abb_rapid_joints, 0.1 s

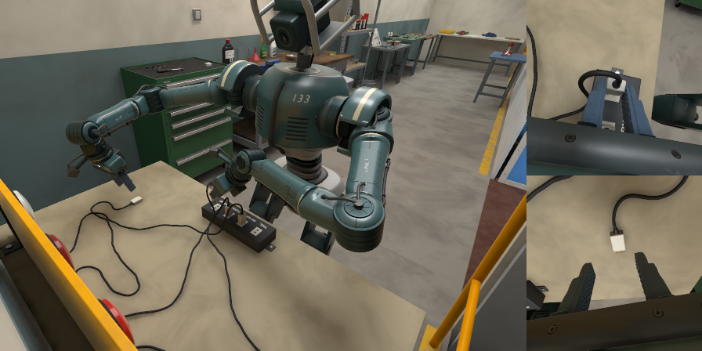R joints 70 57 -71 85 -91 108 21, 436 -356 89, -33 2 -94, 12 -99 -6, 50. L joints 76 24 -94 126 -116 50 17, 284 -96 105, -1 -64 -76, -100 -1 1, 21. Torso joints 408. Base. Camera 753 439 611, -67 -52 -53, -63 77 4
T_ROB_R: MoveAbsJ [70.0,56.5,-71.3,85.1,-91.1,107.6,20.6], vmax, fine, tool0;
T_ROB_R: g_MoveTo 49.9;
T_ROB_L: MoveAbsJ [76.3,23.5,-94.4,125.8,-116.2,50.5,17.2], vmax, fine, tool0;
T_ROB_L: g_MoveTo 20.9;
Set_torso [407.8];
Set_base [0.0,0.0,0.0];

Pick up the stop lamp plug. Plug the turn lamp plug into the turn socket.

T_ROB_R: MoveAbsJ [71.9,54.6,-76.0,81.0,-91.4,107.4,22.2], vmax, fine, tool0;
T_ROB_L: MoveAbsJ [74.6,23.6,-95.8,125.7,-119.4,49.8,17.5], vmax, fine, tool0;
T_ROB_L: g_MoveTo 0.0;
Set_base [-0.2,0.0,0.0];
